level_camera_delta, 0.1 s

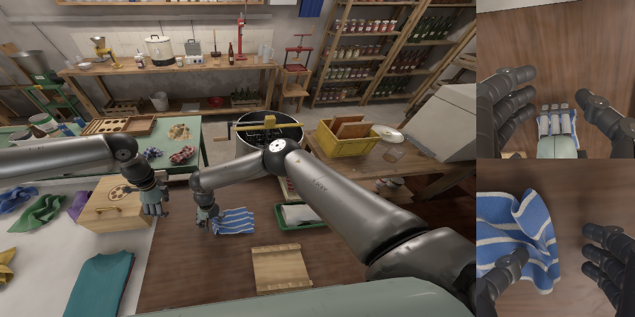R -125 749 305, 0 100 1, -99 0 -12, 55, tips 0 -37 145, 23 35 146, 0 35 146, -23 35 146. L -299 591 300, 0 100 0, 7 0 100, 40, tips 0 30 145, 23 -28 147, 0 -28 147, -23 -28 147. Base. Camera 777, 0 73 69, 100 0 0

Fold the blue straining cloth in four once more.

R504498500500500500483t500511500i500490501m500490501r500490501 L500500500500500500501t500500500i500500500m500500500r500500500 B500500500
